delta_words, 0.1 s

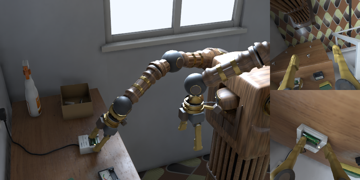R -165 788 929, -55 83 0, 33 22 -92, 53. L 190 668 813, 0 100 0, 33 0 -94, 100. Camera 824, 0 51 86, 100 0 0

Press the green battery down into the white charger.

R down 8 tipright 1 close 1 L left 1
